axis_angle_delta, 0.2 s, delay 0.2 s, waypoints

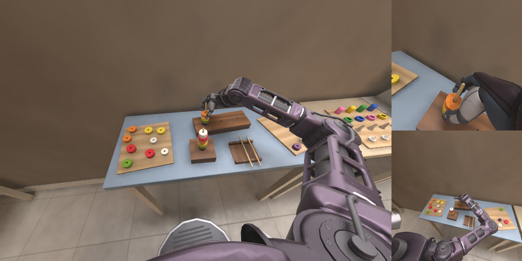R 546 -150 963, -1 38 -93, 100 1 0, 39, tips 13 13 105, 20 64 106, 6 65 106, -9 35 51, -18 34 46. Base. Camera 127 -18 1352, 64 -13 -76, -20 -98 0

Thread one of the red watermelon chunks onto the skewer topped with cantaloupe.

position: 0.0 -1.1 2.6; gripper: 3.9; thumb: 0.0 -0.1 0.0; index: 0.0 0.1 0.0; middle: -0.1 0.1 0.0; ring: 0.0 0.0 0.4; little: 0.0 0.0 0.1
base: 0.0 0.0 0.0
